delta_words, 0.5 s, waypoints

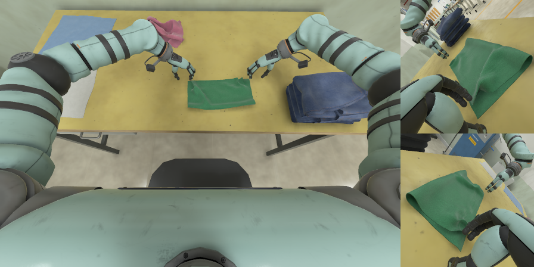R 251 480 430, -3 100 0, -100 -3 -3, 40, tips 13 13 104, 18 66 105, 3 66 105. L -71 481 422, 3 100 1, -100 3 -2, 41, tips 13 -12 104, 18 -66 105, 3 -66 105. Base. Head 0 63. Camera 1324, 0 95 32, 100 0 0

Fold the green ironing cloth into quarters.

R left 4 up 2 tipaway 0 close 8t500505500i500495500m500495500 L right 3 up 1 near 5 tipaway 0 open 4t500502500i500498500m500497500 B500500499 E500499
